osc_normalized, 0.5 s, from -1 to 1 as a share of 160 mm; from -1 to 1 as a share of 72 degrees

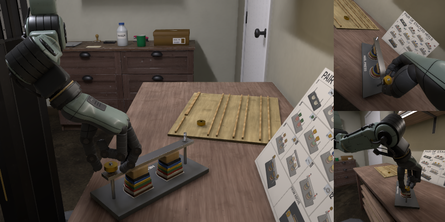R 443 -369 105, 0 -1 -100, 95 32 0, 38, tips 19 28 149, 31 84 150, 8 84 150, -13 48 80. Base. Camera 737 -925 452, -27 90 -35, 96 28 -2

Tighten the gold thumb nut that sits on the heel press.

[0.001, 0.000, -0.002, -0.001, -0.002, 0.657, 0.34, 0.000, 0.000, 0.000, 0.000, 0.000, 0.000, 0.000, 0.000, 0.000, 0.000, 0.000, 0.000, 0.000, 0.000, 0.000]
